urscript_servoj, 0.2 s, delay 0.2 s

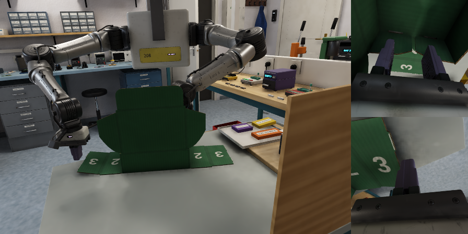R joints 78 46 -109 88 81 -63 44, 537 -302 41, 0 -1 -100, 3 -100 1, 0. L joints 84 23 -111 90 83 -66 -19, 531 90 80, 2 0 -100, -100 -1 -2, 50. Torso joints 337. Camera 1248 66 429, -94 0 -34, 1 100 -5
servoj([1.3624, 0.8059, -1.8972, 1.5417, 1.4206, -1.0992, 0.7636]) # right
rq_move(255) # right
servoj([1.4655, 0.4071, -1.9451, 1.5754, 1.4412, -1.1528, -0.3399]) # left
rq_move(120) # left
set_torso([0.337])

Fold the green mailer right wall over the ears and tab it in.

servoj([1.3297, 0.7734, -1.8994, 1.5223, 1.3974, -1.0757, 0.7887]) # right
servoj([1.4455, 0.4030, -1.9498, 1.5608, 1.4480, -1.1434, -0.3546]) # left
rq_move(119) # left
